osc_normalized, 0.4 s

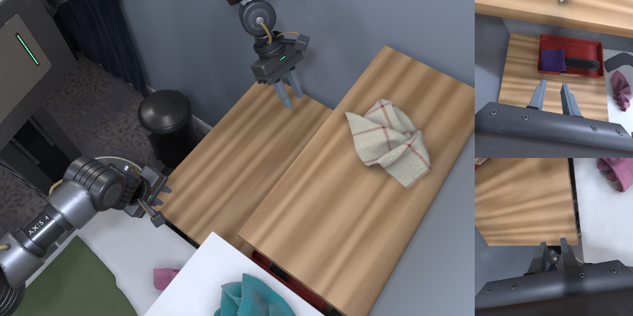R 504 -32 950, 7 36 -93, -19 -91 -37, 26. L 710 278 1095, 55 -19 -81, -33 -94 0, 29. Base. Camera 858 -269 1842, -23 41 -88, 90 44 -3

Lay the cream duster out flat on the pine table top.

[0.001, 0.000, 0.219, 0.000, 0.000, 0.000, 0.53, 0.001, 0.003, 0.217, 0.000, 0.000, 0.000, 0.48, 0.000, 0.000, 0.000]
